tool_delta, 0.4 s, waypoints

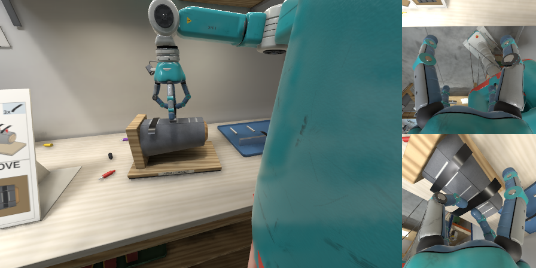R -86 124 416, 0 100 -1, 99 0 13, 13, tips 0 -13 112, 75 0 122, 0 14 112, -75 0 121. L -212 -81 90, 0 100 0, 51 0 86, 126, tips 0 73 123, 73 0 123, 0 -73 123, -73 0 123. Base. Head -59 27. Camera 1178, 0 45 89, 100 0 0

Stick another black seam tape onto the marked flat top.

R499498511500500500487t500507495i501500500m500489492r500500500 L499501500500500500500 B500500500
